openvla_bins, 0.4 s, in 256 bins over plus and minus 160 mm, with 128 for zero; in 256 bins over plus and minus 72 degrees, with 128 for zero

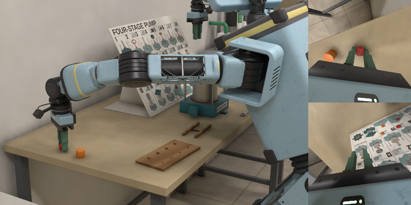R 208 -319 2267, 1 96 29, -66 22 -71, 20. L -309 148 1599, 0 96 29, -46 -26 85, 25. Base. Camera 638, 0 -95 -30

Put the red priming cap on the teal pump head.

128 128 128 128 128 128 46 164 82 141 128 126 127 0 128 128 128
